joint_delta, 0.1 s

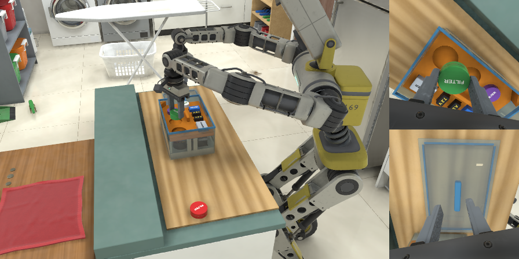R joints 97 35 -94 57 -85 94 79, 578 -287 131, 0 0 -100, -84 -55 0, 39. L joints 110 11 -108 58 -66 90 -92, 548 72 181, -1 0 -100, 70 -72 -1, 48. Torso joints 314. Base. Camera 362 1186 871, 9 -82 -56, -100 -9 -2

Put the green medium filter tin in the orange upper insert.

R500500500501500500501500 L477425506412497504493488 B500500500
